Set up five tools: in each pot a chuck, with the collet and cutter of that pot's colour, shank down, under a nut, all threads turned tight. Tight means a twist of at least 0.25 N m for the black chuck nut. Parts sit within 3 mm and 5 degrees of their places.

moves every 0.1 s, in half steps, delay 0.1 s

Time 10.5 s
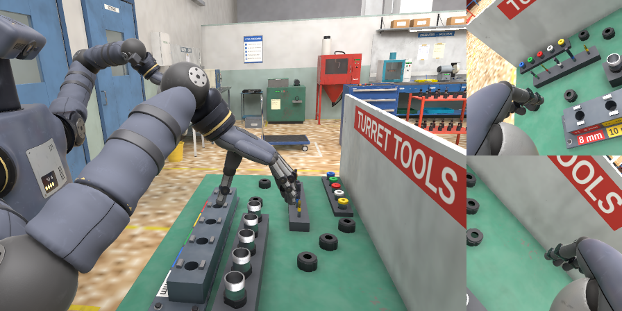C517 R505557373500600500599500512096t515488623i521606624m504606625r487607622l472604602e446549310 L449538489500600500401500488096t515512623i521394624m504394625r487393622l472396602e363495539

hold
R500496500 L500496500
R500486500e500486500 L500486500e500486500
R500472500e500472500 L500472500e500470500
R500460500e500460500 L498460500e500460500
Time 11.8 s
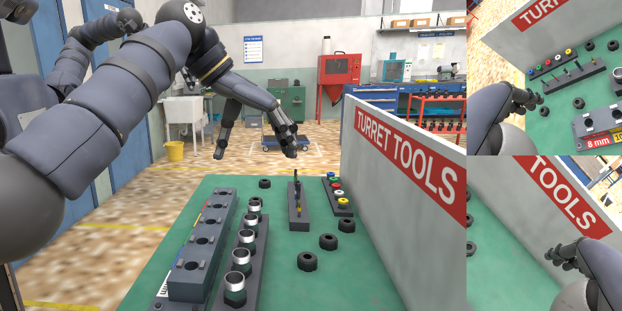C517 R505535373500600500599500512096t515488623i521606624m504606625r487607622l472604602e446529310 L449516489500600500401500488096t515512623i521394624m504394625r487393622l472396602e363476539

R500462500e500462500 L500460500e500460500
R500462500e500462500 L500462500e500460500
R500462500e500460500 L500462500e500460500
R500464500e498462498 L500464500e500462502
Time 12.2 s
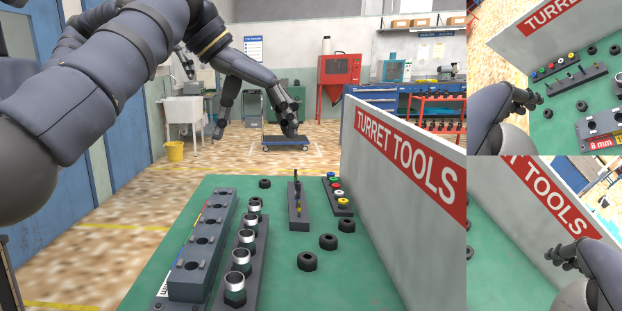C517 R505527373500600500599500512096t515488623i521606624m504606625r487607622l472604602e446521310 L449507489500600500401500488096t515512623i521394624m504394625r487393622l472396602e363467539

R498474500e496468496 L498474500e502466504
R498488500 L498488500
hold
hold
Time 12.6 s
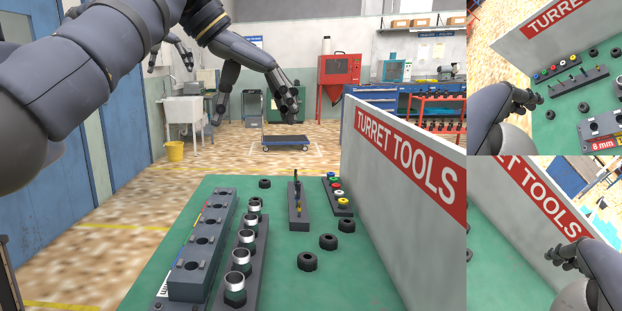C517 R504523373500600500599500512096t515488623i521606624m504606625r487607622l472604602e446514309 L449503489500600500401500488096t515512623i521394624m504394625r487393622l472396602e363460539

hold
hold
hold
R500498500 B500500504
B500500512
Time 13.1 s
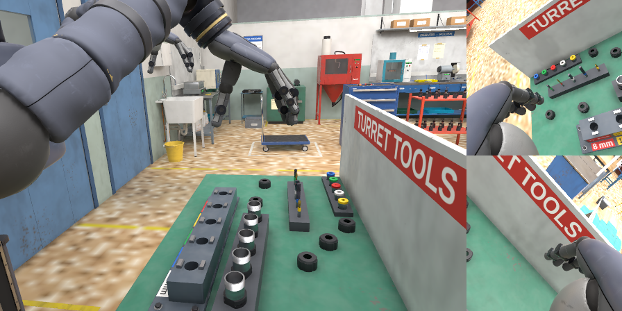C517 R504523373500600500599500512096t515488623i521606624m504606625r487607622l472604602e446515310 L449503489500600500401500488096t515512623i521394624m504394625r487393622l472396602e363461539

B500500523
B500500533
B500500542
R498498504 L498500504 B500500550
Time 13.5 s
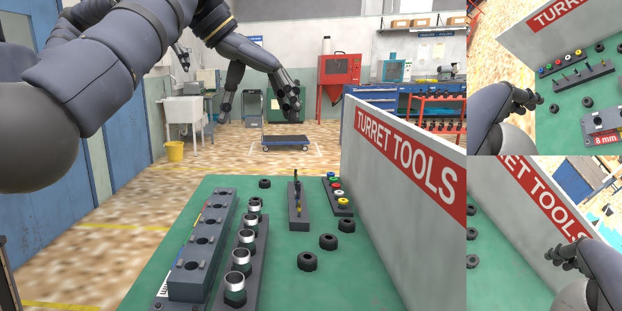C517 R507522382500600500598500518096t515488623i521606624m504606625r487607622l472604602e452515315 L444503494500600500402500482096t515512623i521394624m504394625r487393622l472396602e356461539

B500500558
R500500502 B500500565
R500500502 B500500570
B500500575
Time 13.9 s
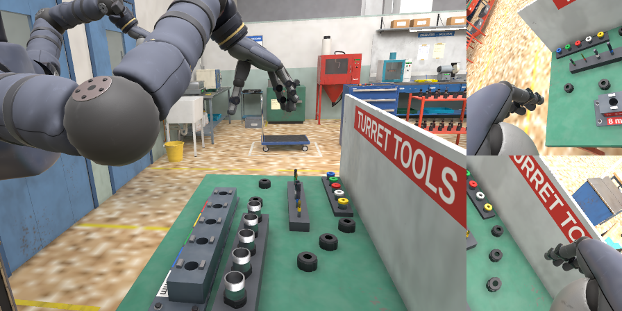C517 R510522408500600500594500534096t515488623i521606624m504606625r487607622l472604602e467515333 L429503508500600500406500466096t515512623i521394624m504394625r487393622l472396602e334461537

B500500578
B500500581
R498498500 B500500581
L498498500 B500500581
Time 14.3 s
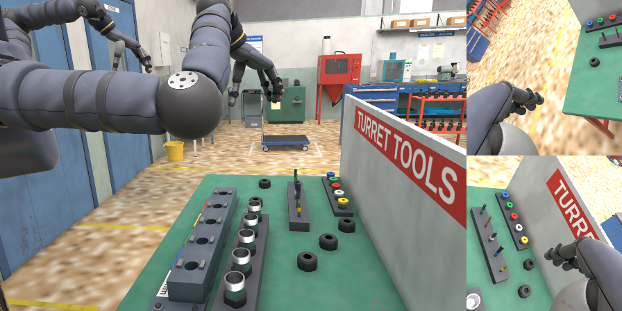C517 R507522444500600500584500555096t515488623i521606624m504606625r487607622l472604602e483515360 L406503522500600500416500445096t515512623i521394624m504394625r487393622l472396602e307461529

B500500579
B500500577
L500500498 B500500572
B500500566
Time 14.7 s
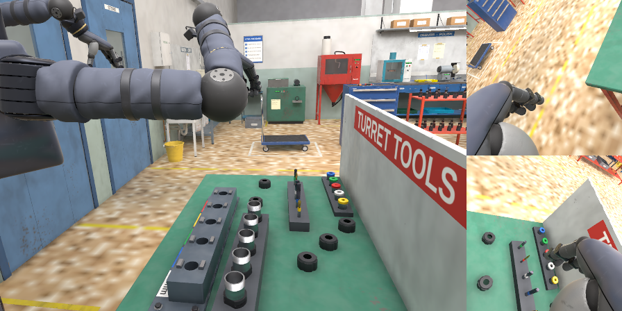C517 R496522479500600500568500573096t515488623i521606624m504606625r487607622l472604602e492515392 L379503531500600500432500427096t515512623i521394624m504394625r487393622l472396602e281461514

B500500560
R502500498 B500500553
B500500544
R502500498 B500500535
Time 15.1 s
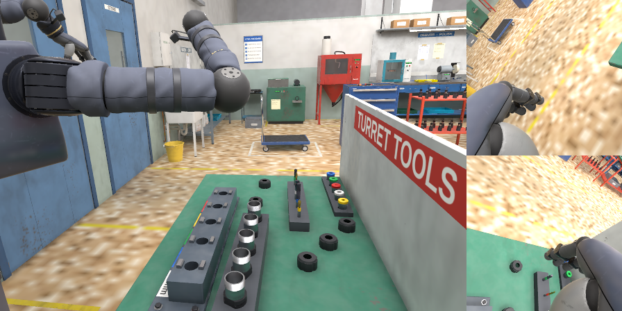C517 R482522503500600500554500584096t515488623i521606624m504606625r487607622l472604602e494514417 L357503533500600500446500416096t515512623i521394624m504394625r487393622l472396602e264461498

B500500525
R502500498 L504500498 B500500515
R504500496 B501500506
B506500501
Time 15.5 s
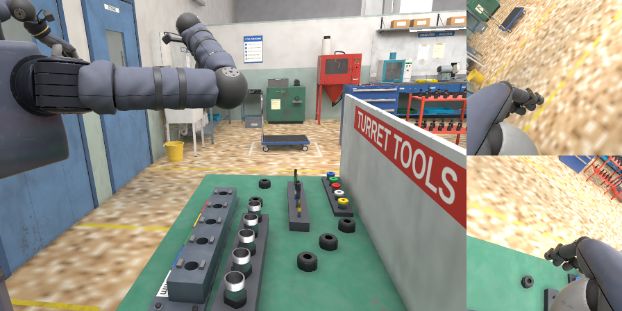C517 R474522513500600500547500588096t515488623i521606624m504606625r487607622l472604602e494515428 L347503532500600500453500412096t515512623i521394624m504394625r487393622l472396602e258461490

B516500499
B528500499
B539500499
L506504514 B548500500
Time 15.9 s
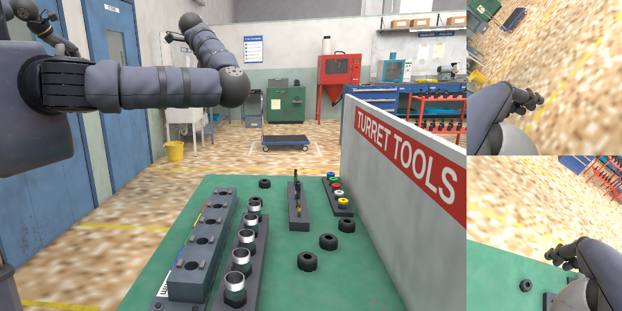C517 R477522517500600500547499588096t515488623i521606624m504606625r487607622l472604602e497515434 L350502536500600500454500411096t515512623i521394624m504394625r487393622l472396602e261461496

B555500500
B561500500
B565500499
B567500499
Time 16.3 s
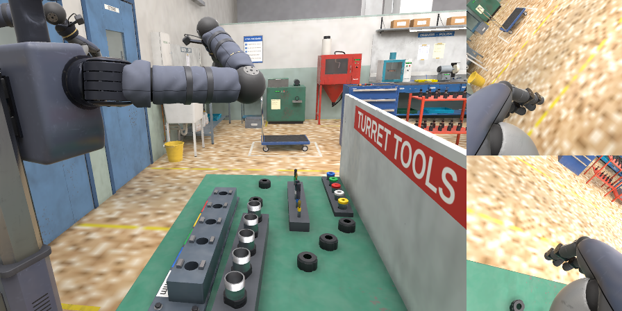C517 R488522538500600500547500588096t515488623i521606624m504606625r487607622l472604602e507515454 L361503558500600500453500411096t515512623i521394624m504394625r487393622l472396602e272460516

B566500499
B565500500
B561500500
B556500500
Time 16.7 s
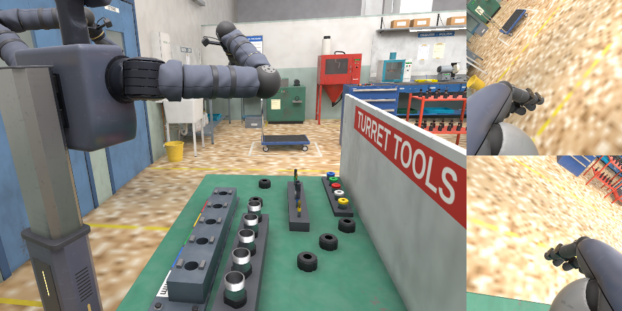C517 R502523564500600500547500588096t515488623i521606624m504606625r487607622l472604602e521515479 L375503584500600500453500412096t515512623i521394624m504394625r487393622l472396602e285460542

B548500500
B539500500
B529500500
B519500500
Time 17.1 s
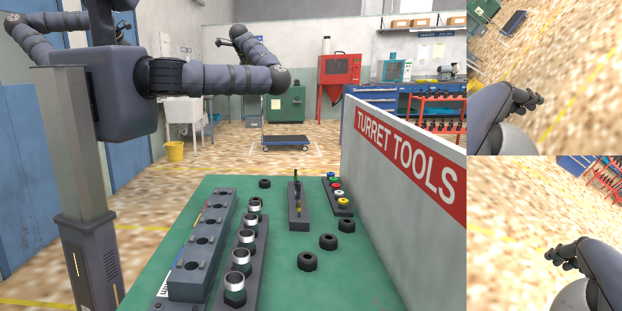C517 R512523583500600500547501588096t515488623i521606624m504606625r487607622l472604602e531515498 L386503603500600499453499412096t515512623i521394624m504394625r487393622l472396602e295460560

B508500499
B501500496
B499500489
B499500481
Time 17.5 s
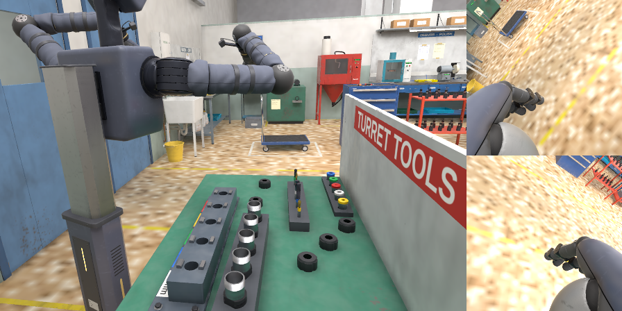C517 R515523587500600500547500588096t515488623i521606624m504606625r487607622l472604602e533515501 L388503607500600500453499412096t515512623i521394624m504394625r487393622l472396602e298460565

B500500473
L506502504 B500500466
R504502500 B500500458
B500500452
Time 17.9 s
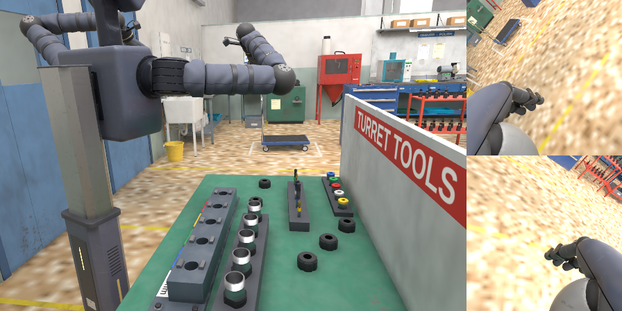C517 R521522577500600500554500584096t515488623i521606624m504606625r487607622l472604602e534515491 L397503607500600500447500415096t515512623i521394624m504394625r487393622l472396602e304460572

R500498494 B500500446
L500498496 B500500440
B500500434
B500500430
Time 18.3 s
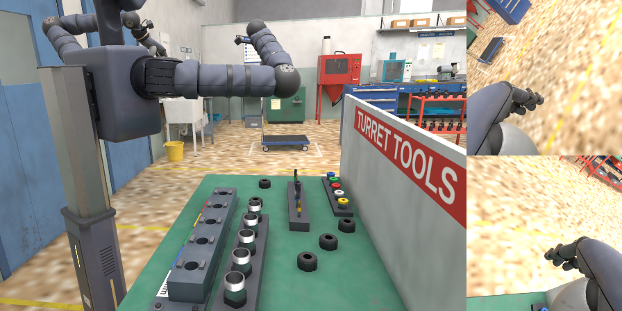C517 R534522555500600500567500575096t515488623i521606624m504606625r487607622l472604602e532515469 L415503605500600500434500425096t515512623i521394624m504394625r487393622l472396602e318460586

L502500500 B500500426
B500500422
R500498496 B500500420
B499500418
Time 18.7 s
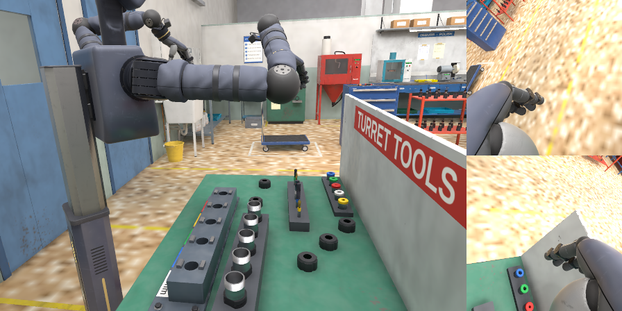C517 R546522524500600500581500558096t515488623i521606624m504606625r487607622l472604602e525515439 L441503598500600500419500441096t515512623i521394624m504394625r487393622l472396602e342460600

B499500416
B500500415
L500500498 B500500416
B500500417
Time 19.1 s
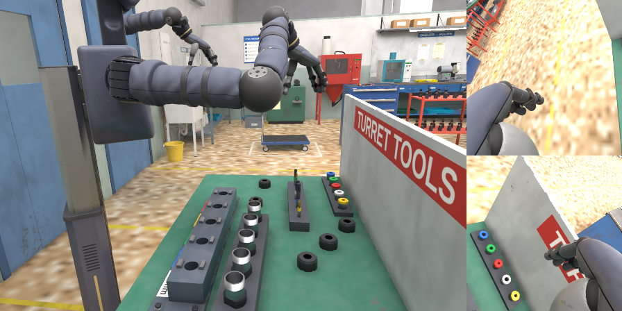C517 R549522485500600500593500536096t515488623i521606624m504606625r487607622l472604602e508515409 L467503584500600500407500463096t515512623i521394624m504394625r487393622l472396602e371460610

L500500500 B500500418
R498500500 B500500420
B500500424
B500500428
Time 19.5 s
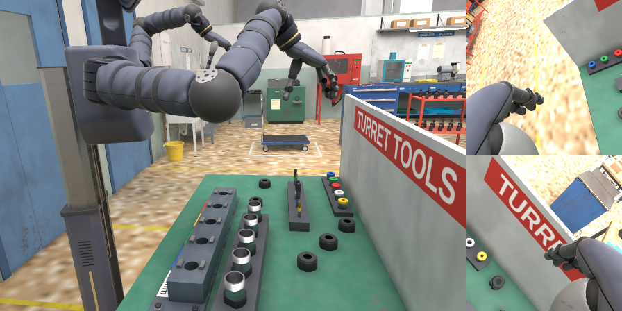C517 R544522448500600500599500512096t515488623i521606624m504606625r487607622l472604602e486515384 L488503563500600500401500487096t515512623i521394624m504394625r487393622l472396602e402460613

B500500432
B500500437
B500500443
R500500502 L498500502 B500500449
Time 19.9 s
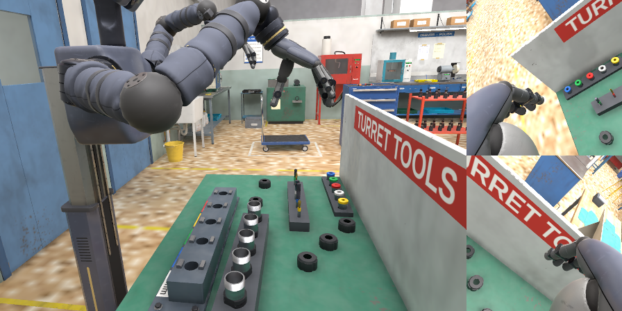C517 R533522418500600500600500492096t515488623i521606624m504606625r487607622l472604602e462515368 L501503543500600500400500508096t515512623i521394624m504394625r487393622l472396602e427460609

B500500455
B500500462
R500498502 B500500470
B500500477
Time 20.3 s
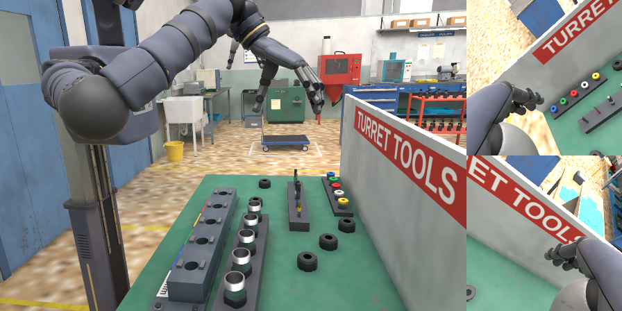C517 R522522400500600500598500478096t515488623i521606624m504606625r487607622l472604602e445515360 L508503528500600500402500522096t515512623i521394624m504394625r487393622l472396602e443460604

B500500485
R502500504 L498500504 B500500493
hold
hold
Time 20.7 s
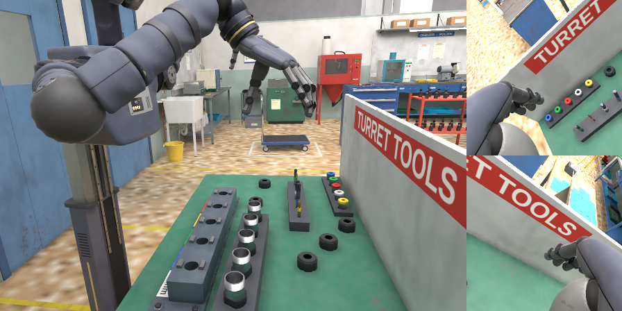C517 R517522394500600500596500473096t515488623i521606624m504606625r487607622l472604602e439515358 L509503523500600500404500526096t515512623i521394624m504394625r487393622l472396602e449460601

hold
hold
L500498498
hold
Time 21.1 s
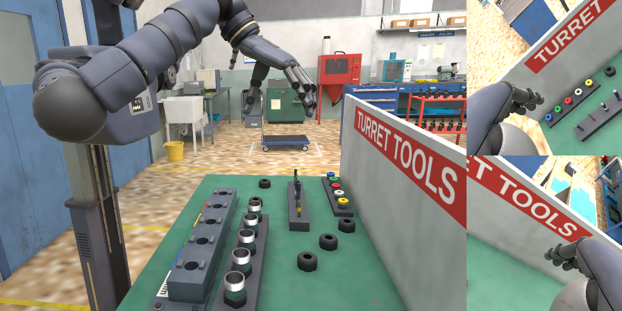C517 R518522395500600500596500473096t515488623i521606624m504606625r487607622l472604602e439515358 L509503523500600500404500526096t515512623i521394624m504394625r487393622l472396602e449461602

hold
hold
R500500502
R500502506504500500500
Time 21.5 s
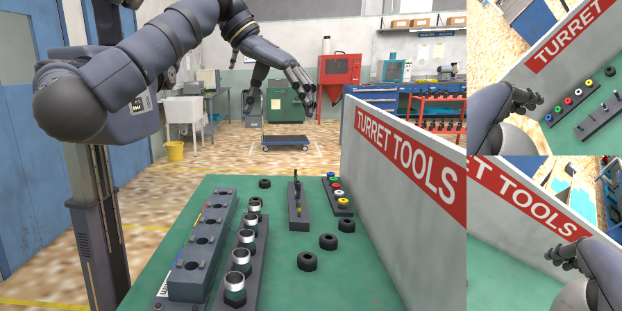C517 R518522395500600500596500473096t515488623i521606624m504606625r487607622l472604602e439515358 L509503523500600500404500526096t515512623i521394624m504394625r487393622l472396602e449460602

R500506512510500500500
R500510522518500498500
R500512532524500498500e492506496
R500512540532500500500e488508494
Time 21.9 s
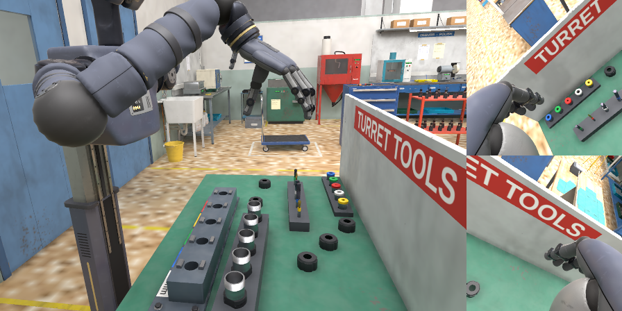C517 R518524399501600510596502473096t515488623i521606624m504606625r487607622l472604602e439516358 L509503523500600500404500526096t515512623i521394624m504394625r487393622l472396602e449460602

R498512546540502502500e490512496
R496512554546504502500e488518496
R495508562554506504500e484522494
R491502566562506507500e486520496
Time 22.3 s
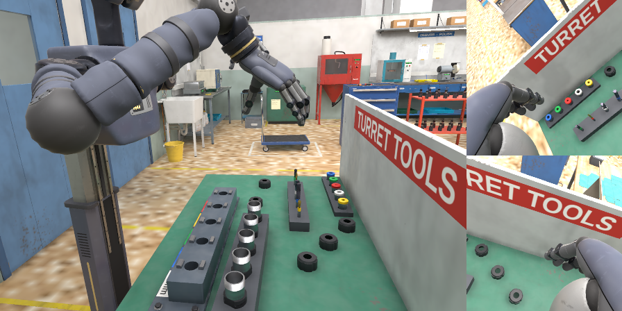C517 R517526411500592539596511474096t515488623i521606624m504606625r487607622l472604602e437519357 L509503523500600500404500526096t515512623i521394624m504394625r487393622l472396602e449460602

R487492568568510511500e478522492
R485480568574514515500e476522492
R485470564582516521500e476526494
R484460556588518527500e474528494
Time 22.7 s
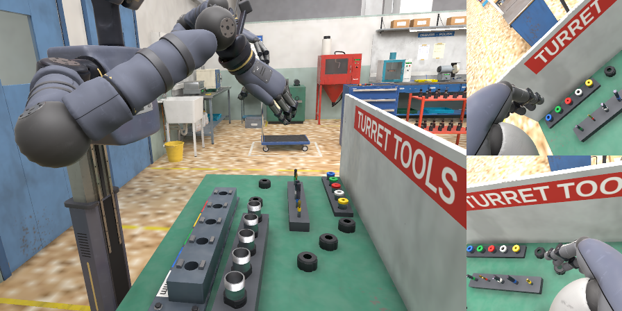C517 R515522427498560580591533477096t515488623i521606624m504606625r487607622l472604602e433523356 L509503523500600500404500526096t515512623i521394624m504394625r487393622l472396602e449460602

R486448544592520535500e472526494
R492438530596520541500e472524494
R498432512600520547500e470522494
R504428494600520551500e470520494
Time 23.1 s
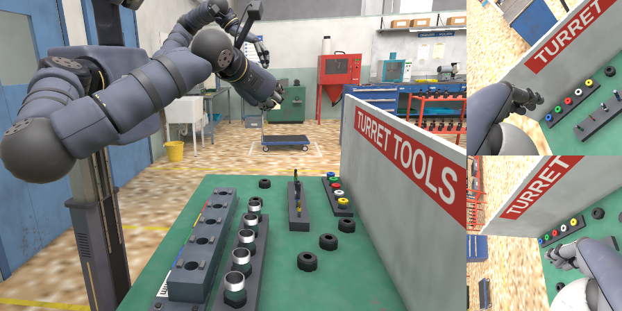C517 R513508437505494600575566500096t515488623i521606624m504606625r487607622l472604602e427528355 L509503523500600500404500526096t515512623i521394624m504394625r487393622l472396602e449460602

R510428476600518553500e470516494
R518434458600516555500e474514496
R524440446596514555500e476510496
R527448440592512553500e482504496
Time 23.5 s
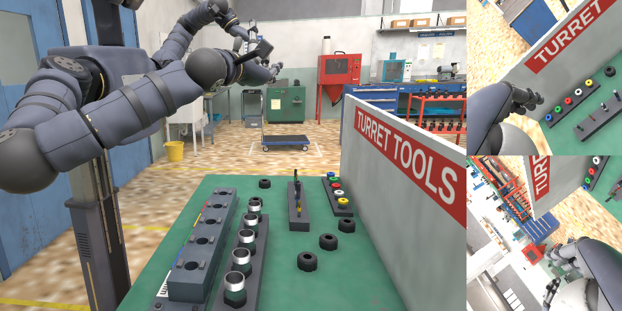C517 R517491429533435569548574547096t515488623i521606624m504606625r487607622l472604602e421532353 L509503523500600500404500526096t515512623i521394624m504394625r487393622l472396602e449460602

R531458436586512549500e486500496
R533468436580510545500e492494496
R531476440574510543500e494492496
R532486444570508543500e498490496
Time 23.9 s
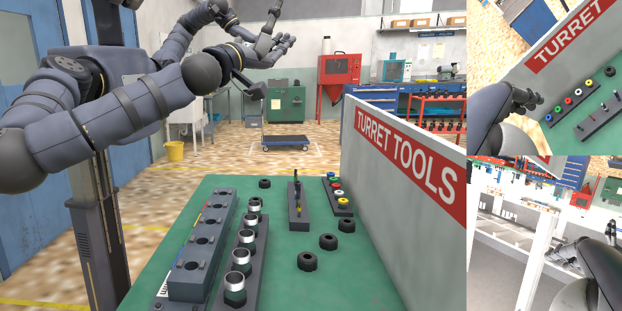C517 R525482413563425519531546583096t515488623i521606624m504606625r487607622l472604602e418531352 L509503523500600500404500526096t515512623i521394624m504394625r487393622l472396602e449460602

R530494450564508541500
R528506456560508543500
R526518462556506546500e500484496
R524530466554506548500e502488498
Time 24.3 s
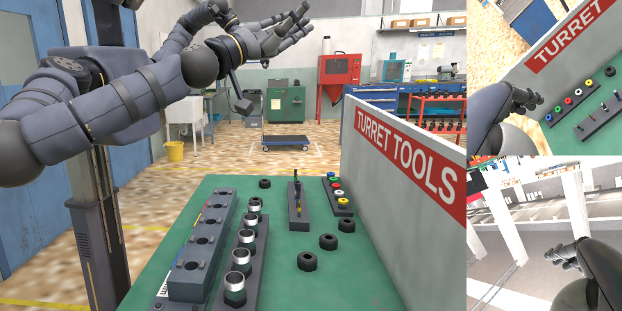C517 R532483401584449483527512596096t515488623i521606624m504606625r487607622l472604602e418528352 L509503523500600500404500526096t515512623i521394624m504394625r487393622l472396602e449460602

R520544472554506554500e500486496
R514556478554506558500e504484498
R506568482555506562500e502486498
R494578488557508566500
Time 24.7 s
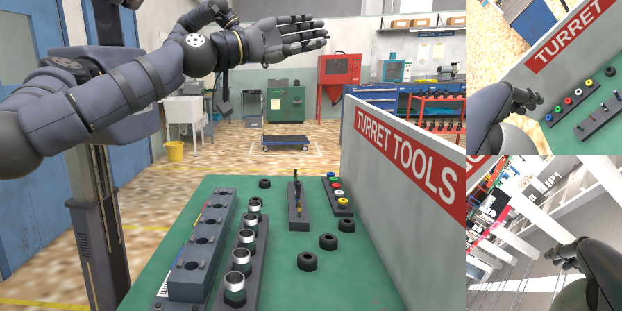C517 R536495395594497467532485594096t515488623i521606624m504606625r487607622l472604602e418525351 L509503523500600500404500526096t515512623i521394624m504394625r487393622l472396602e449460602

R482584494559512570500
R472584498555514570500
R462578502551514568500
R454570506545516564500e502500500
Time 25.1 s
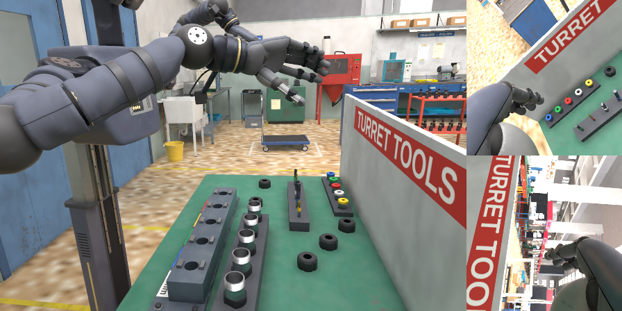C517 R531515394578555470552470580096t515488623i521606624m504606625r487607622l472604602e418523351 L509503523500600500404500526096t515512623i521394624m504394625r487393622l472396602e449460602

R450562508541516560500e504504502
R448554508534516554500e504502502
R448542508528516550500e502500500
R450534508524516546500e502502500
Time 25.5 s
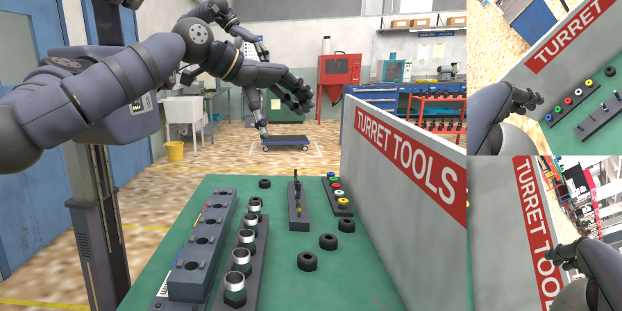C517 R519529396544588484573476564096t515488623i521606624m504606625r487607622l472604602e418523351 L509503523500600500404500526096t515512623i521394624m504394625r487393622l472396602e449460602

R454526508520514542500
R456522508516512536500
R460516508512510530500
R466514506510508526500
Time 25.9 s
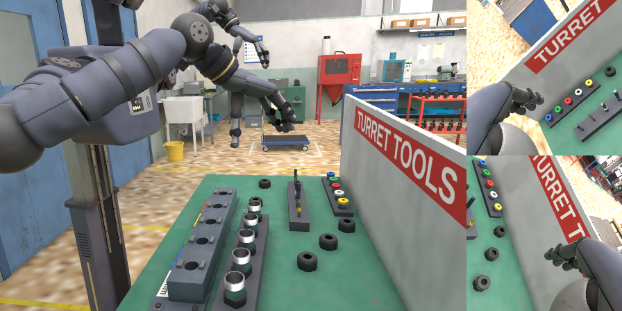C517 R508535398515599495584490553096t515488623i521606624m504606625r487607622l472604602e419523351 L509503523500600500404500526096t515512623i521394624m504394625r487393622l472396602e449460602

R474510504508506522500
R480506502506504516500e504506502
R488502502504502510500
R494502500
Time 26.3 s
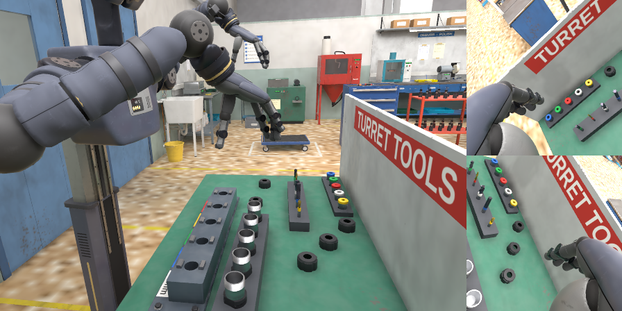C517 R502537399501600500587499550096t515488623i521606624m504606625r487607622l472604602e419523351 L509503523500600500404500526096t515512623i521394624m504394625r487393622l472396602e449460602

hold
R500500500
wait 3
Ri501500500r500492501l500499501
Ri502500500m501500500r500462496l502480507
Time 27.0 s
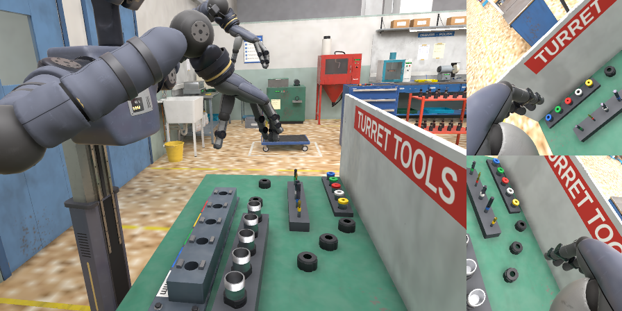C517 R501537399500600500587500550096t515488623i521606624m504606625r487607622l472604602e419523351 L509503523500600500404500526096t515512623i521394624m504394625r487393622l472396602e449460602

Ri502500500m502500500r502437471l505448498
Rm502500500r502446450l507437471
Rr502473451l505458452
Rr501495473l502487461
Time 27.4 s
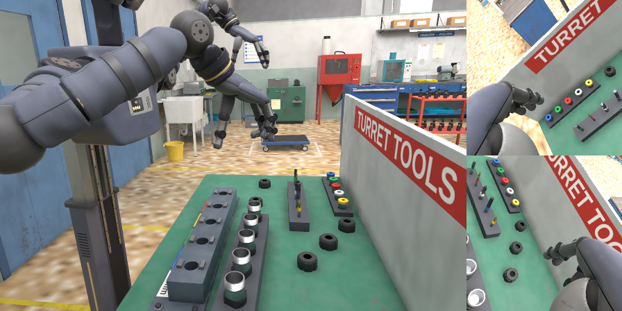C517 R501537399500600500587500550096t515488623i523606624m506606625r489545595l477552600e419523351 L509503523500600500404500526096t515512623i521394624m504394625r487393622l472396602e449460602

Rl500501482
Rr500501497
R500504502t500508501i501489501m500492500l501500498
R500512508t500512501i501485501m500488500
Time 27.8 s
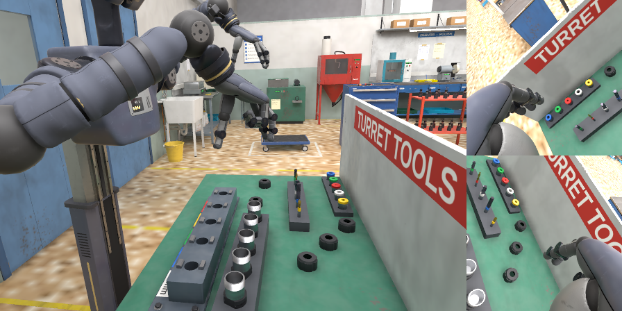C517 R501537399500600500587500550096t515488623i523606624m506606625r490540567l478539561e419523351 L509503523500600500404500526096t515512623i521394624m504394625r487393622l472396602e449460602

R502528518500496500500t500512501i500487500m500488500
R504546528500494500500t500512500i500489500m500488500
R504564536500492500500t500513500i500495500m500488500
R506578544500490500500t500506500i500494500m500490500
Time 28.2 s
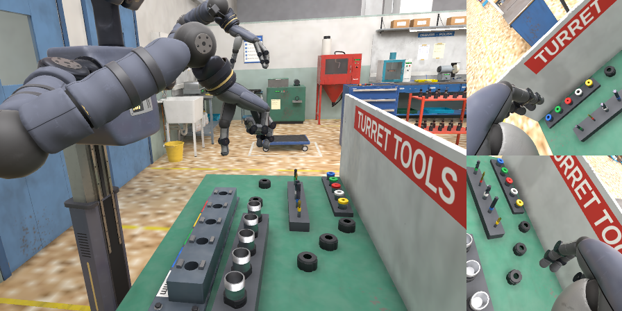C517 R502543403500600500586500552074t515502624i524589625m506592625r490540566l479539560e419526351 L509503523500600500404500526096t515512623i521394624m504394625r487393622l472396602e449460602

R506586548500488500500t500505500i500496500m500495500
R506586550500488500500t500504500i500497500m500499500
R506586550500488498500t500513499i500494500m500495499r500500498l500500498
R508586550500488498500t500502500i500498500m500498500r500500499l500500499
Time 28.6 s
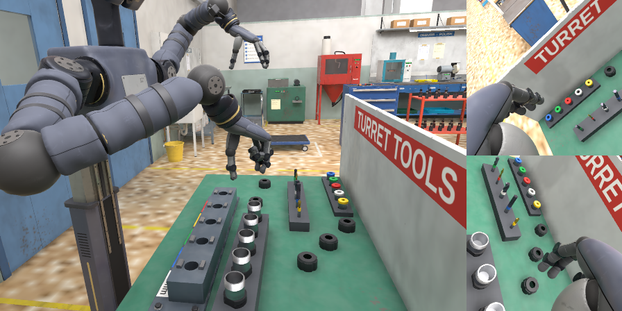C517 R503561413499600500581500558058t515510624i524583625m506583625r490540566l479539560e422534354 L509503523500600500404500526096t515512623i521394624m504394625r487393622l472396602e449460602

R508586550500488500500t500498500i500501500m501500500r501500500l500500501
R506586550500488500500m500502500r500500501l500500501
R506580546500488500500
R504570542500490500500
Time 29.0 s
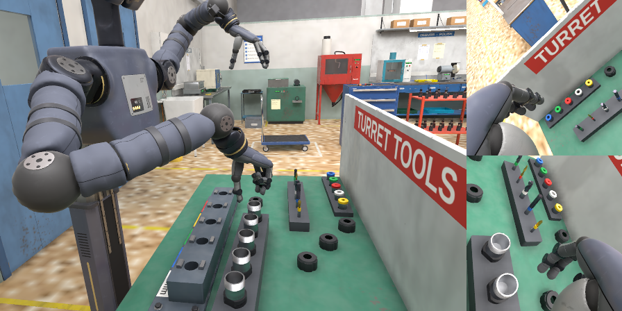C517 R505580424500600500575500566054t515513624i524582625m506582625r490540566l479539560e425543359 L509503523500600500404500526096t515512623i521394624m504394625r487393622l472396602e449460602

R504554532500494498500
R502534520500496498500
R500518510
R500506504
